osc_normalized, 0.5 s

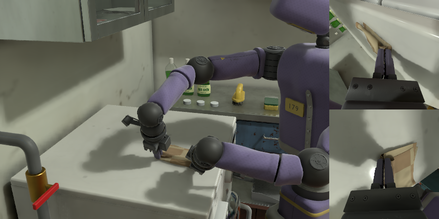R 431 -211 872, -29 -36 -89, -77 -47 44, 2. L 362 -101 874, -31 -71 -64, 72 26 -64, 2. Camera 813 580 1358, -42 -83 -37, -89 46 -2

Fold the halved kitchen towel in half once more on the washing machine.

[0.000, 0.000, 0.000, 0.000, 0.000, 0.000, 1.00, 0.000, 0.000, 0.000, 0.000, 0.000, 0.000, 0.65]
